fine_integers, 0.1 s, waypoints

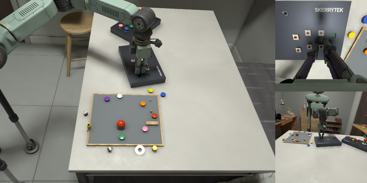R 796 45 53, 2 0 -100, 15 -99 0, 13. Camera 649 -707 789, 13 64 -76, 99 -11 7
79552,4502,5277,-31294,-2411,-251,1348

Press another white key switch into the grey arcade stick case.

79560,4486,5077,-31331,-2315,-51,2367
